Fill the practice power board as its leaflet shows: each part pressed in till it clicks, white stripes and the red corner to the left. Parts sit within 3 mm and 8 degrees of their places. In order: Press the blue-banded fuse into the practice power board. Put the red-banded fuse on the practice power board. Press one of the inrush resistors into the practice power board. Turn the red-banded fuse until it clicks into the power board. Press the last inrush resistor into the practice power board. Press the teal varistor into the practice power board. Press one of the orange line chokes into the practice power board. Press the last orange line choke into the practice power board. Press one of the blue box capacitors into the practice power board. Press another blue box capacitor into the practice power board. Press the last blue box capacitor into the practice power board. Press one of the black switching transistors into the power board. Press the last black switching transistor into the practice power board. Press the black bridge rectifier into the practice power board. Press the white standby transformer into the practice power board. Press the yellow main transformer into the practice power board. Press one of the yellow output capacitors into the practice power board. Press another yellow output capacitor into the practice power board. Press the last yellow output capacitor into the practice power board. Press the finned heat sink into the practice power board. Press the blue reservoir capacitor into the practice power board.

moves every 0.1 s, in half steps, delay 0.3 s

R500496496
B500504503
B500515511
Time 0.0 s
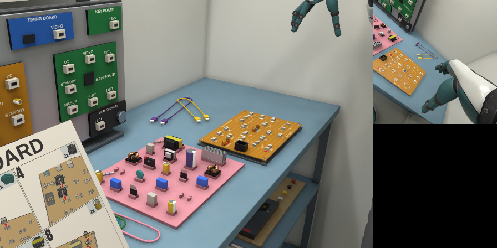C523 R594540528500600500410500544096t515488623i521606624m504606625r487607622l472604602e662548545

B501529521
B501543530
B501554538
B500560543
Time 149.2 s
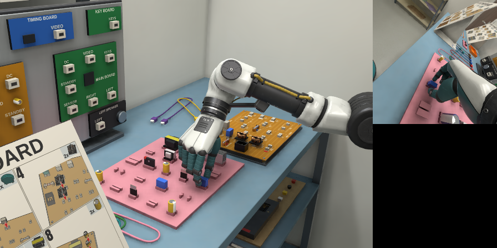C523 R515610442499600497446497416008t515531624i515564625m507544575r490540566l479539560e599570438

Rt500503500i500497500
Rt500503500i500497500
Rt500499500i501496500
Rt500501500i500499500
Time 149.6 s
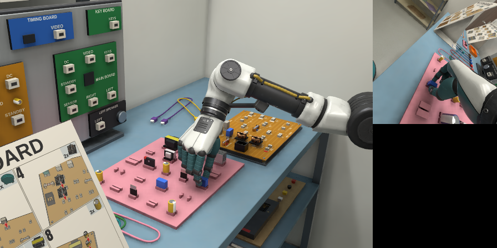C523 R515610442499600497446497416003t515535624i516561625m507544575r490540566l479539560e599570438

Rt501507498i501495498m500499498r500500499l500500499
Rt501513496i501492497m500500497r500500497l500500497
Rt501514495i502490496l501500497
Rt501512496i502489497m500500497r500500497
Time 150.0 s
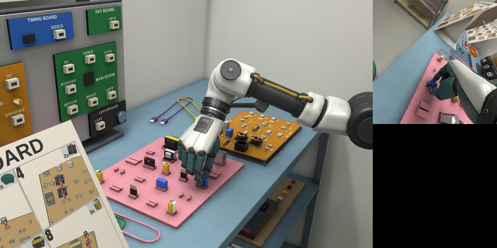C523 R515610442499600497446497416002t515535624i516559625m507544574r490540566l479539560e599570438

R503492497i502489496m500500497r500500497l501501497
R504486498m500500497
R506468502502504501500m500500497r500500497
R511452512502512501500m500500497r500500497l500500498
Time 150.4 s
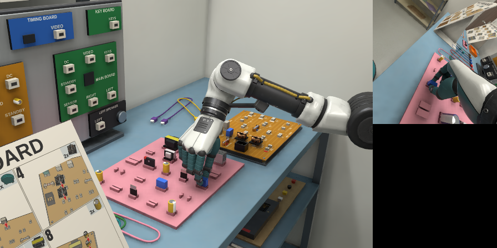C523 R515610442499600497445497416000t515537624i516559625m507544570r490540562l479539556e599570438

R522446527500524500500
R533452541500534500500m500500497r500501497l500500498
R539464549500538500500
R540474549500536500500m500500497l500501498
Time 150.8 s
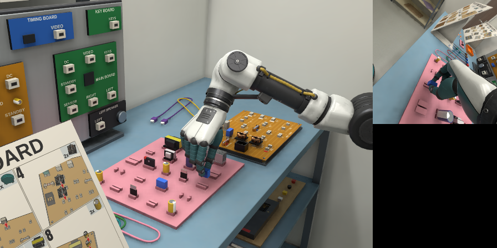C523 R517602445498600498439497421000t515537624i516559625m507544567r490540559l479540553e603571440

R538484551500536500500
R538490551500538500500m500501498r499501499
R541492551500538500500
R539494549500538500500
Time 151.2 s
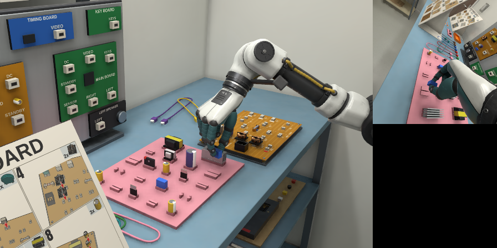C523 R525597455497600498420497440000t515537624i516559625m507544564r490541557l479541551e615574449

R539496549500538500500r500502499l500501500
R538498551500538500500
R538496551500538500500
R538496551500536500500
